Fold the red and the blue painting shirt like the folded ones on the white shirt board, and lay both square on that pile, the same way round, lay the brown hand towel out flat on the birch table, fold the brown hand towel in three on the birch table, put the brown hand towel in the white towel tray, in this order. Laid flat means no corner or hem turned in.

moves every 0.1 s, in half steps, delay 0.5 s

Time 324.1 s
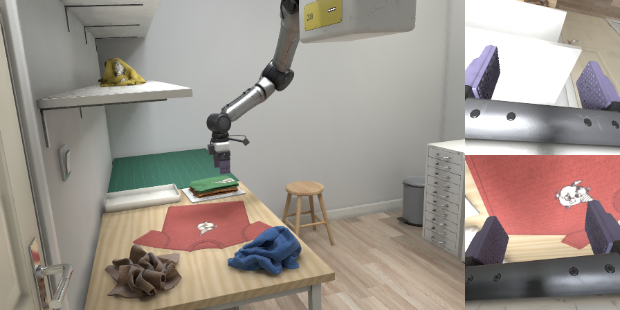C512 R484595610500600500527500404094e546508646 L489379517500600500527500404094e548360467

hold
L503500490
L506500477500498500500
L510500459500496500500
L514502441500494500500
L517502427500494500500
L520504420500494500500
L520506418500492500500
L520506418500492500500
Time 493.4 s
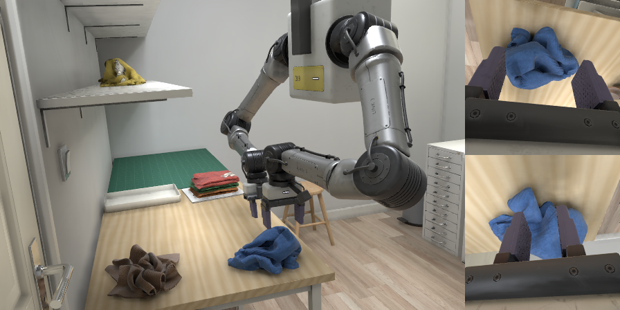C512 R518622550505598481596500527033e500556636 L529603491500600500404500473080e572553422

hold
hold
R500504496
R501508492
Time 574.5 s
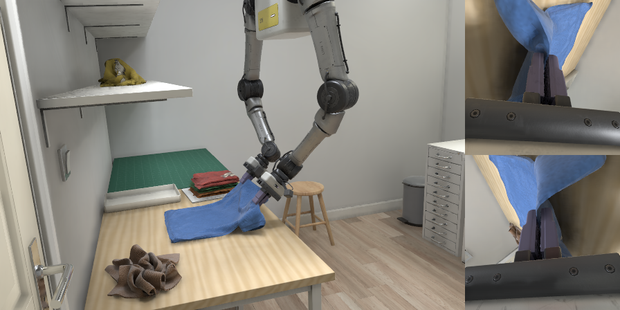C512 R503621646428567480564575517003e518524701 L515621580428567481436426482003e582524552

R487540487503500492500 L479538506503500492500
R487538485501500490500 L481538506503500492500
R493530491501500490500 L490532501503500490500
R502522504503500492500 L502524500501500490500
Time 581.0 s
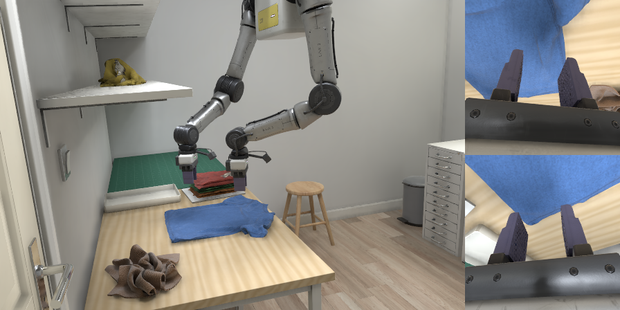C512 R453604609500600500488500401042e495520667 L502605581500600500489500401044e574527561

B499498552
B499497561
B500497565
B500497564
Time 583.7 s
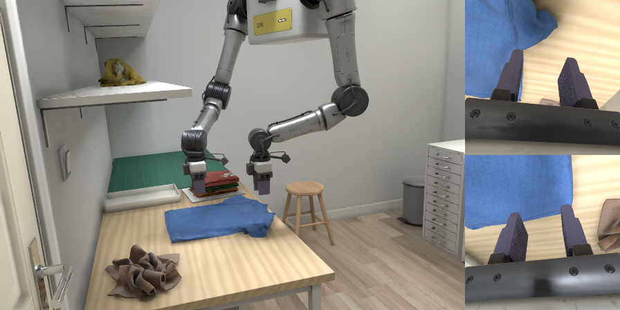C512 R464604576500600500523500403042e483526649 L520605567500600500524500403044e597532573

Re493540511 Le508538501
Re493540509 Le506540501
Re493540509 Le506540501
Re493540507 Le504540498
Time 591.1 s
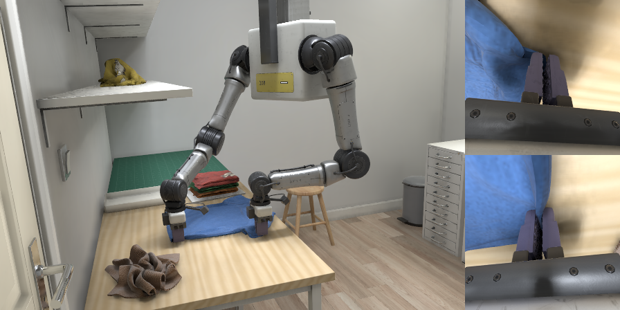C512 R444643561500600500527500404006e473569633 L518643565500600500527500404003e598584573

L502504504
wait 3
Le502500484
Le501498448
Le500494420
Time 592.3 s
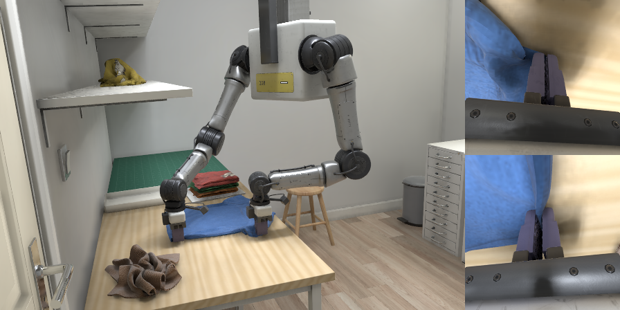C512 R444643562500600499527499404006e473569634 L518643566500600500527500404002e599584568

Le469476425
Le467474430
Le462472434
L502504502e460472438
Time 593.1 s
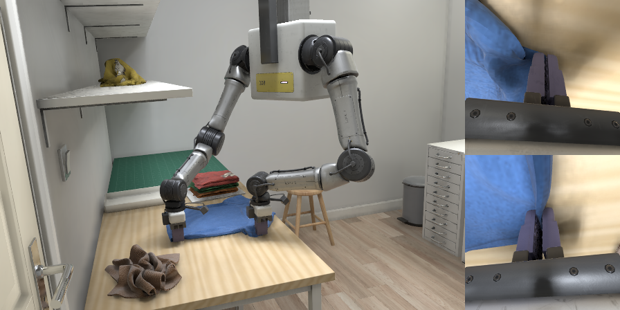C512 R444643562500600499527499404006e473569634 L518643565500600500527500404002e590577534

Le446464461
Le443462464
Le439462468
L504502502e442464474
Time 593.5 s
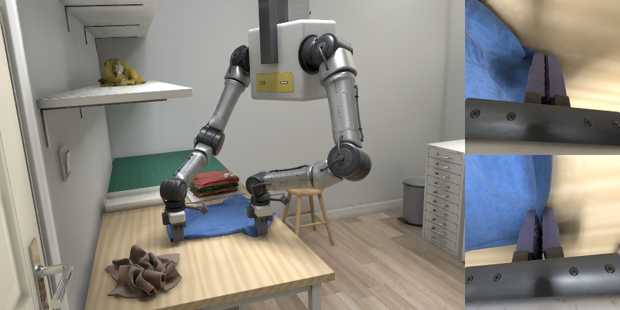C512 R444643562500600499527499404006e473569634 L518643565499600500527500404002e581570521

R501504508498500498500 L504492502498500498500e463476484
R501498508496502498500 L502482504496500498500
R501490508494502497495 L499468510494500497500
R499482506490500497500 L495458512494500497500
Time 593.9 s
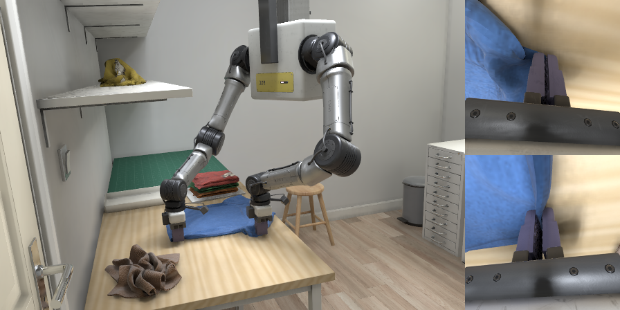C512 R444643562500600499527499404006e473569633 L518643565499600500527500404002e570562513

R495478506488500497500 L492454515492500497500
R497480510488500497500 L494454523490500497500
R499480514488500497500 L493458533490500497500
R496482516488500495500 L490462537492500497500e462504520
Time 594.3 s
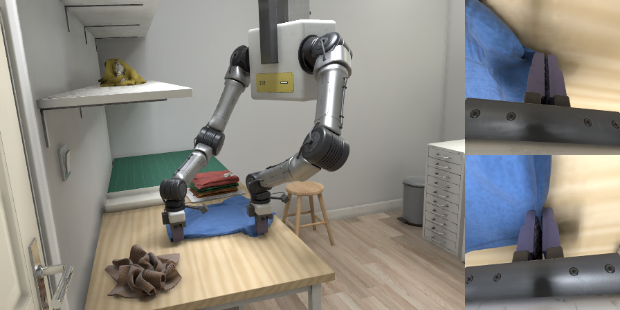C512 R444643563501600498526498404005e473570635 L518641566500600498526498404002e562557509

R494484516488500495500 L488466543492500497500e457506526
R494486516488500497500 L488472545490500497500
R494490520488500497500 L487478549492500497500e452508538
R494490522488500497500 L487482551492500497500e448504539
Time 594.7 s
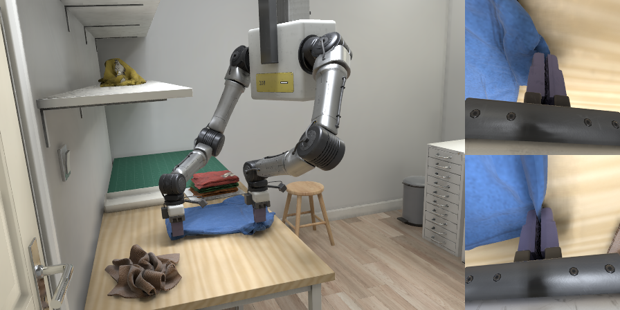C512 R444639564503599490526490404003e472572642 L517631570502600493526492404002e558556509

R494492522488500497500 L485484551492500497500e453510546
R494494520488500497500 L485488553492500497500e459514550
R496498522488500497500 L487496553492500497500
R494500522488500497500 L487502553492500499500
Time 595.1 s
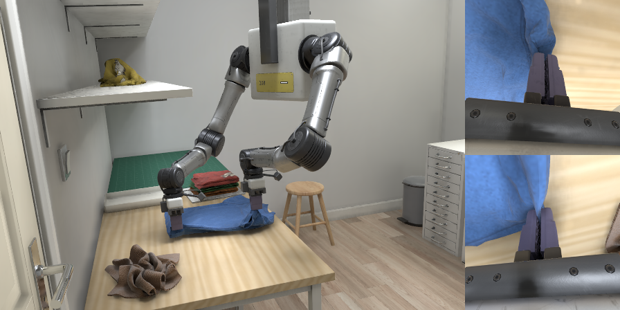C512 R443635568506598481526480405003e472574650 L514624579504599486526486405002e550558515

R494502522488500497500 L487506553492500499500
R496504522490500497500 L485510553492500497500
R494504520488500497500 L487514551492500497500
R494506520488500497500 L487516549490500499500
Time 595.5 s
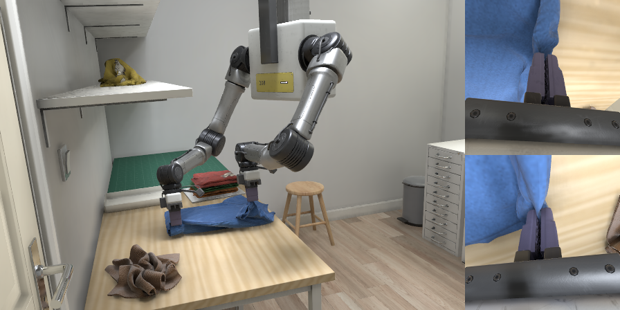C512 R442633572508596473525472407003e472575658 L511620590506598480526480406002e539560525

R496510518488500497500 L487524547490500499500
R494514518486500497500 L488532545492502497500e480506562
R496518516486500497500 L490536537492502497500
R497516512486500497500 L491540529490500497500
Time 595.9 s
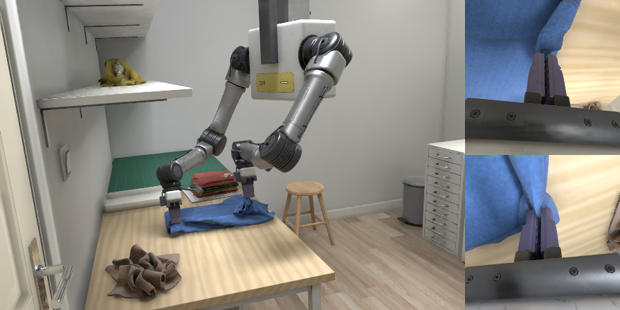C512 R441633577510593465524463410003e473576665 L508621602507596474526473407002e533564538

R499516508486500495500 L494542522490500497500
R499518506488500497500 L496540516492500499500
R498514504490502499500 L497532510494500499500
R500510502494502497500 L500522504496500500500
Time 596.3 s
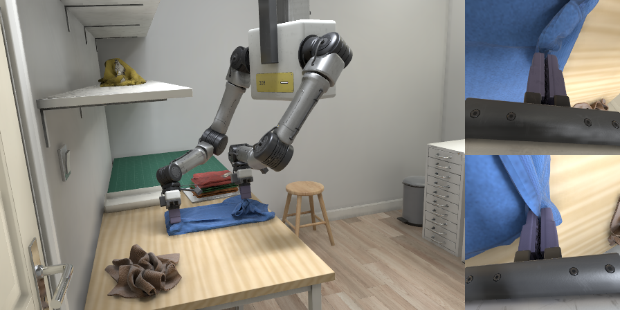C512 R440635581512589456523454414003e474577670 L506627612509594468525466409002e529566552

R500506500 L500512502e509508511
hold
hold
hold
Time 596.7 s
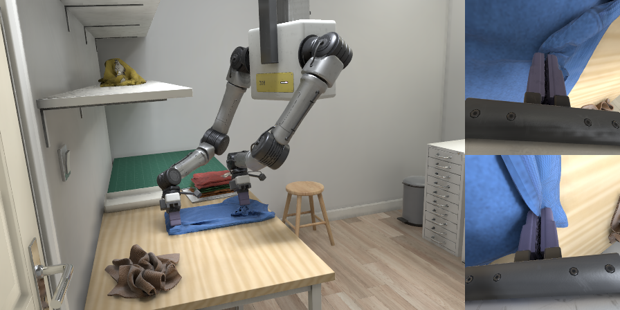C512 R439639583515584448522446419003e476577673 L504635618511591461524460412002e528568563

R497500506 L497502506
R497500512500498500510 L497504512500500500510
R497498510500498500506 L497500512500500500506
R500496504500500500511 L497496506500500500512
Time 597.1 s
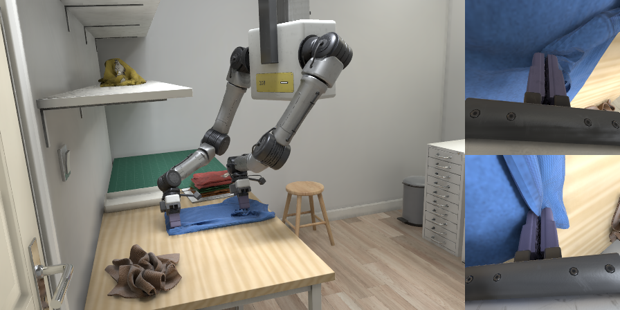C512 R439640583515582445521443420003e476578673 L504639618511591460524458412002e530569566

R500494500 L500496500
R500494502498500500516 L500496500500500500516
R500496504 L500496502
R500496502500500500516 L498494504500500500517
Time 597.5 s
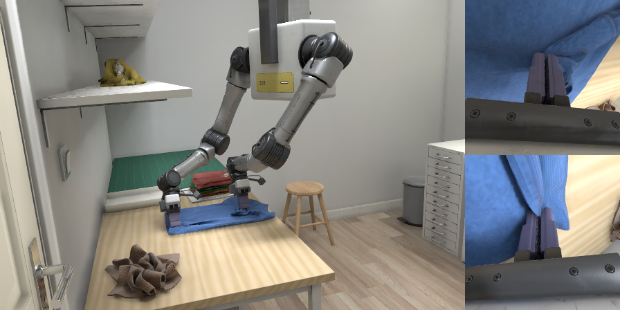C512 R438640585516582446522443420003e476578674 L504639620511591460524458412002e530569568

R500494500 L500494502
R500494500 L500496500
R500496500 L500498500
hold
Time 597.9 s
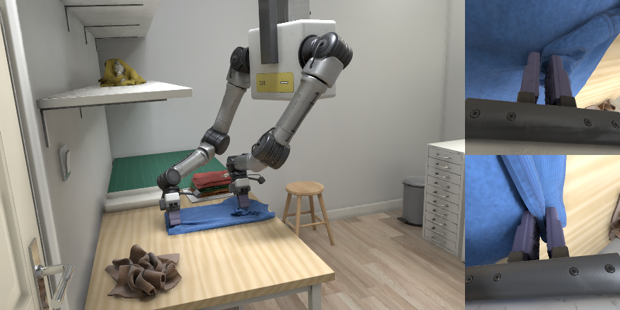C512 R438639585516582445522443421017e476577675 L504638620511591460524458412016e529569568

hold
R497486506504500502500 L499484506502500500503
R497470512510500503506 L499466510506500501506
R494458520516500506500 L497454510512498503500
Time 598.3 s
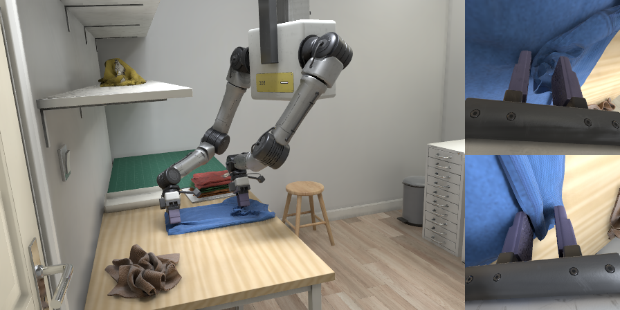C512 R438638586516582445521443421028e476577675 L504637621511591460524458412028e529569568

R492452523520498506507 L498448504514496505508
R495450532519494508500 L501450486516492506500
R496450540519492508500 L503454466516486506500e508494435
R500454546519490508500 L508460440513484507500
R503456547517488508503 L508462420513484507504
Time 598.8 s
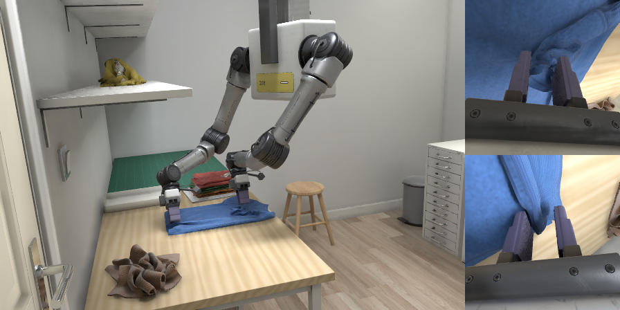C512 R438635587515584448522446419028e475577677 L503633622511592462524460412028e529568567

R509462547517488508500 L509468408515484508500
R513468548519490508500 L508472402515484508500
R516474544517490508500 L505478404513484507500e552476401
R518480538517488508500 L499484409513482507500e551472413
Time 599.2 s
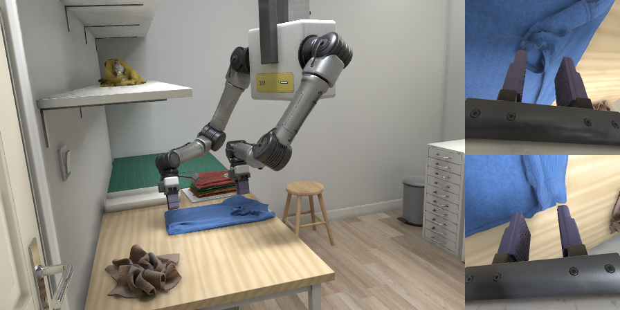C512 R437624594511592461528460413035e471574683 L504622619509596473531472409036e530568556

R529486535517482508500 L492488415512480505500e547474426
R543490532513478507500 L486490418508480503503
R557492536514476505500 L474490419506480503500
R567492537514474505500 L466492420506478503500
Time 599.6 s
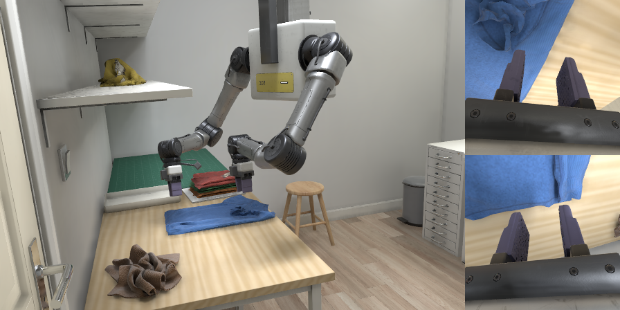C512 R439615605507597475537474411038e467570691 L505615600505599485544484411040e539565534

R571494533514474505500 L459494422506478503500
R577498532514474505500 L457496429506478503503
R578498526508476503500 L454498439504482502500e498480482
R577500518504480500500 L451500447502484502500e489482489
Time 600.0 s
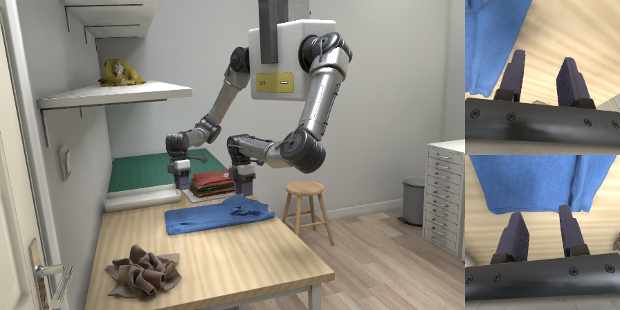C512 R445611612503599487550487414038e466567697 L503612581502600494556494418040e549559517

R577500510502482500500 L447500451500484502500e482486496
R582500502500482500500 L446500455500484500500
R579500498500484500500 L448500461500486500500
R571500495500486500500 L451500469500488500500
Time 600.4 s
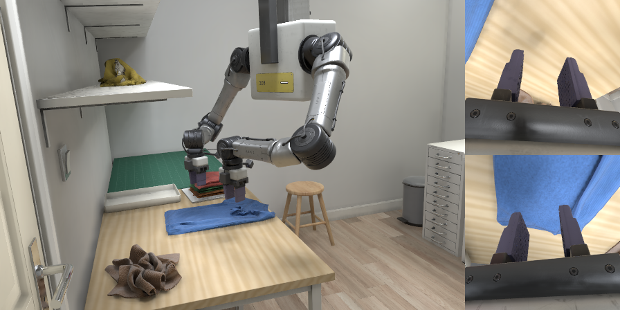C512 R461610620500600498566498425038e469567702 L495610564501600499570499428043e554555509

R557500495500488500500 L458500478498492500500
R541500496500492498500 L471500485498494500500
R522500496 L484500494500496502500
hold
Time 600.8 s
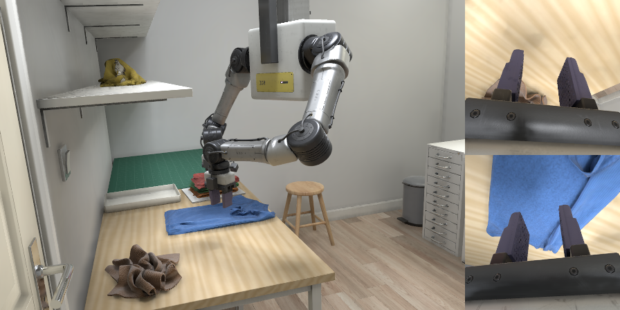C512 R479610622500600500577500436038e474568704 L483610553501600500578500437043e550551508

L500500500
hold
B500500499
B500500493
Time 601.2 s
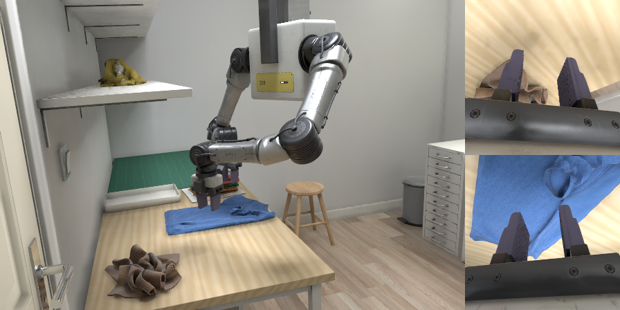C512 R491610621500600500582500443038e479572702 L474610548501600500582499443043e545550510

B500500483
B500500470
B500500458
B500500448
B500500440
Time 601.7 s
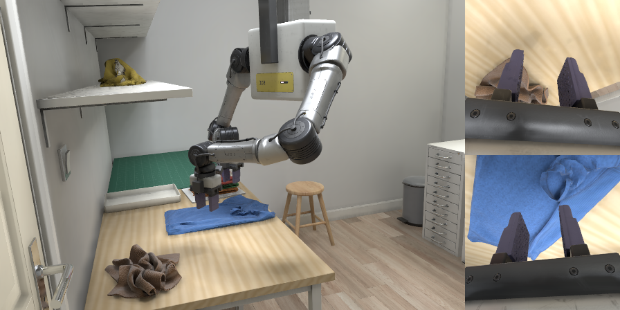C512 R492610621500600500582500443038e479572701 L474610547500600500582500443043e545551510

B500500433
B500500428
B500500426
B500500425
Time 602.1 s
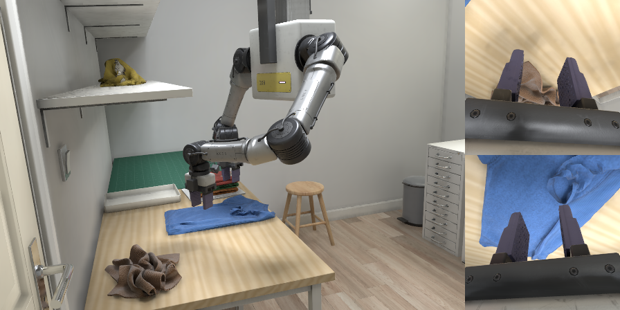C512 R492610626500600500577500436038e486572708 L467610555500600500577500437043e535551511

B500500426
B500500430
B500500436
B500500444
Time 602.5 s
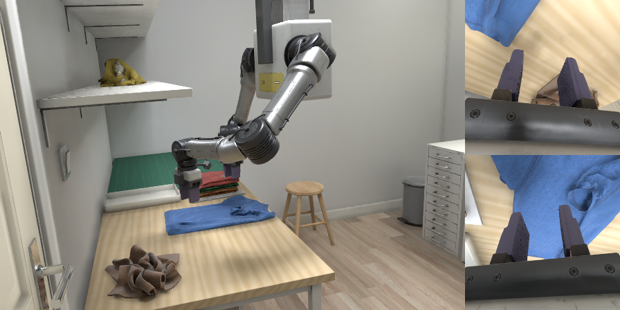C512 R493610639500600500563500422038e503572720 L455610574500600500563500422043e513551518

B500500453
B500500463
B500500475
B500500488
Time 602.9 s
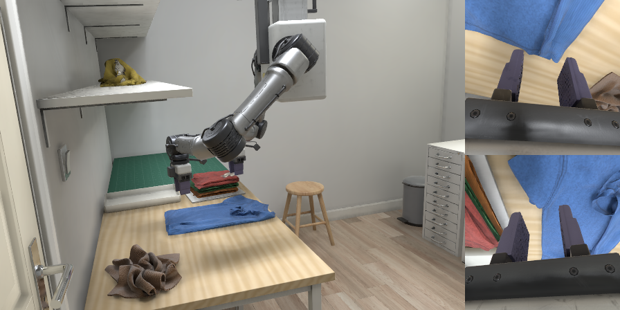C512 R498610653500600500544500410038e526572729 L446610598500600500544500410043e489551530

hold
hold
hold
hold
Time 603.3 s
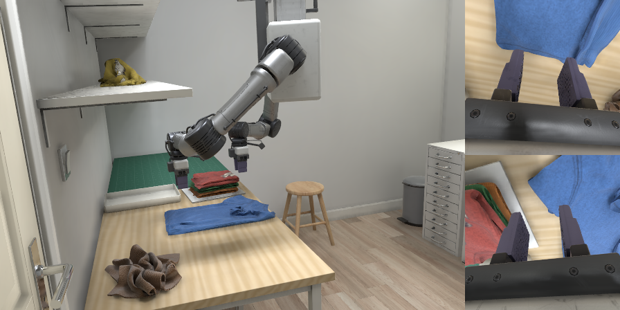C512 R503610661500600500530500404038e542572733 L443610615500600500530500405043e476551541

R499500488498500500500
R498502476
R500504460496500500500
R499506450494500497500
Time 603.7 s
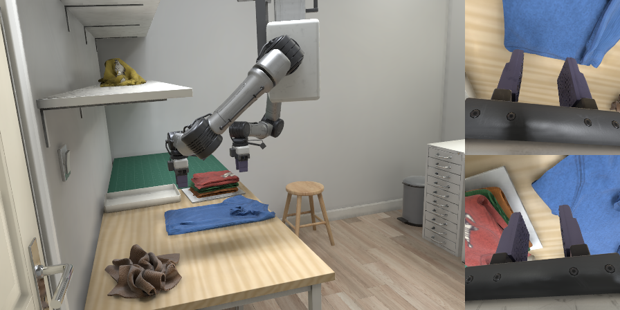C512 R503610662500600500528500404038e544572733 L442610617500600500528500404043e474551543

R500508442492500497500
R498508438490500497500
R498510436490500497500
R498512436492502497500
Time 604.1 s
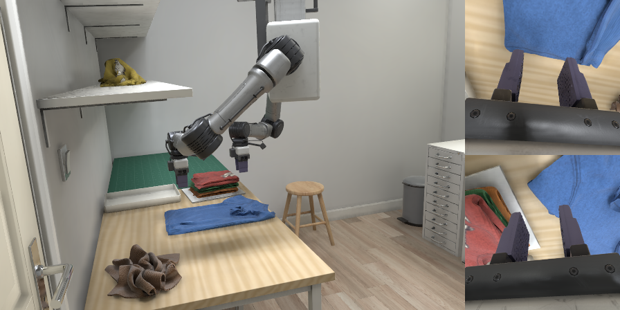C512 R503610660500600499528499404038e544573731 L442610617500600500528500404043e474551543

R498514436492502497500
R500514436492500499500
R498514438492500499500
R498516440490500497500
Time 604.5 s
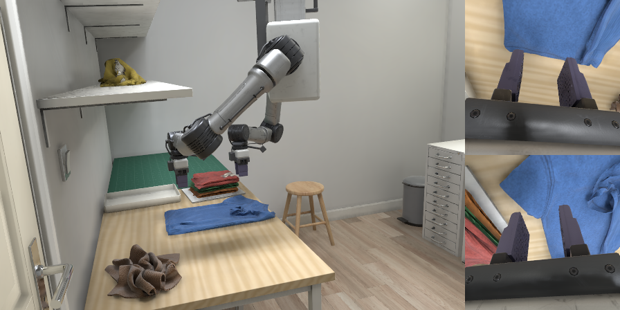C512 R503612648502600493527493404038e542578721 L442610617500600500528500404043e474551543

R498518440490500497500
R498518438492500497500
R498518434490500499500
R499518430490500499500
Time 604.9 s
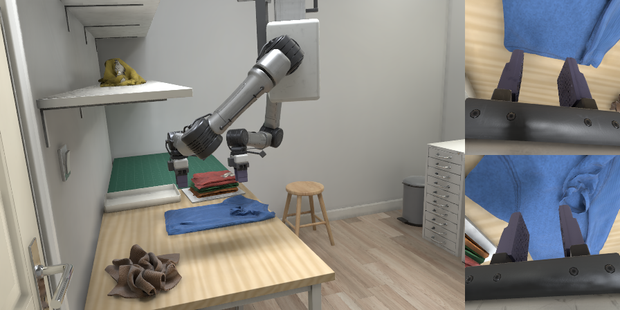C512 R503615633504599487527487405038e541582709 L442610617500600500528500404043e474551543

R501522430490500497500e489504451
R499524428488500497500
R496526437488500497500
R497530449490500497500
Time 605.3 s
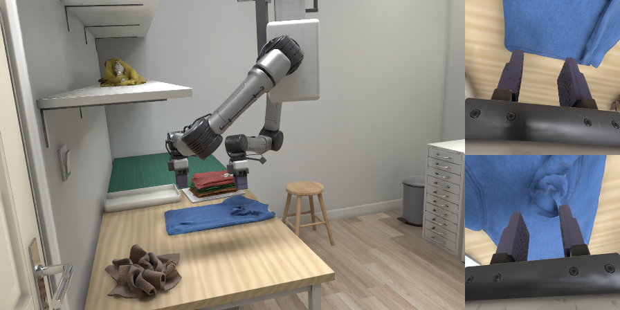C512 R502619620506598481526480406038e539584699 L442610617500600500528500404043e474551543

R495540471492500499500
R492546495494500499500
R490544523
R486536541
